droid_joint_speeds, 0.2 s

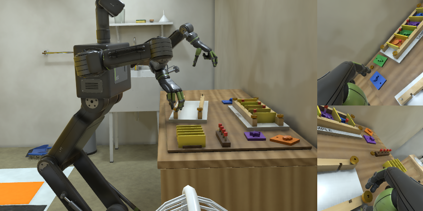R joints 101 -2 -105 114 75 -108 152, 363 13 83, 6 -4 -100, 78 -62 8, 32, tips 15 23 124, 24 70 125, 6 71 126, -10 40 66, -22 39 59. L joints 38 79 -5 110 78 -91 20, 427 436 237, 0 0 -100, -100 0 0, 96, tips 15 11 123, 24 -104 125, 6 -105 125, -10 -40 69, -21 -39 62. Torso joints 406. Base. Camera 759 -1601 445, -28 94 -21, 96 28 -3

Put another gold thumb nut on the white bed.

[0.35, 0.04, 0.08, 0.06, 0.30, 0.10, -0.10, 0.66, 0.000, 0.000, 0.000, 0.000, 0.000, 0.000, 0.000, 0.000, 0.000, 0.000, 0.000, 0.000, 0.000, 0.000, 0.000, 0.96, -0.46, -0.59, -0.36, -0.38, -0.45, -0.07, 0.20, 0.000, -0.039, 0.001, 0.000, 0.040, 0.000, 0.000, 0.036, 0.000, 0.000, 0.000, 0.000, 0.000, 0.000, 0.000, -0.004, 0.000, 0.000, 0.00]
